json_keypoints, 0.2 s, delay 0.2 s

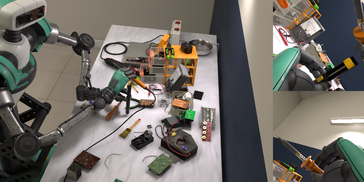R 581 66 223, 48 81 -34, 17 29 94, 14, tips 15 32 124, 21 62 126, 3 59 125, -13 56 121, -27 57 109. L 577 58 102, 88 -48 -2, -48 -88 3, 14, tips 15 -30 124, 24 -58 126, 6 -59 125, -10 -43 56, -22 -42 51. Base. Camera 787 -1329 1181, -10 80 -59, 99 15 4
{"right": {"points": [524.0, -31.3, 263.6, 578.2, 61.1, 206.9, 584.0, 71.0, 238.6], "thumb": [15.3, 31.8, 124.5], "index": [20.6, 61.6, 125.6], "middle": [3.4, 59.5, 125.3], "ring": [-12.8, 56.2, 121.3], "little": [-27.1, 56.7, 108.7]}, "left": {"points": [471.8, 116.3, 104.9, 568.7, 43.6, 102.8, 584.9, 73.0, 101.9], "thumb": [15.3, -30.1, 124.5], "index": [23.8, -58.4, 125.9], "middle": [6.5, -58.9, 125.0], "ring": [-10.1, -42.6, 56.0], "little": [-21.8, -41.7, 51.2]}, "base": [0.0, 0.0, 0.000]}

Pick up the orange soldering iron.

{"right": {"points": [523.4, -31.1, 264.1, 578.8, 63.3, 213.8, 582.2, 69.2, 232.9], "thumb": [12.3, 53.8, 116.5], "index": [20.0, 48.2, 121.3], "middle": [4.3, 53.9, 123.2], "ring": [-12.0, 53.9, 120.9], "little": [-27.0, 56.7, 108.7]}, "left": {"points": [471.6, 116.0, 101.2, 571.8, 49.2, 99.0, 581.5, 66.8, 98.5], "thumb": [16.4, -34.8, 123.6], "index": [23.4, -54.9, 124.9], "middle": [6.3, -57.0, 124.5], "ring": [-10.0, -41.3, 60.0], "little": [-21.0, -40.1, 54.8]}}
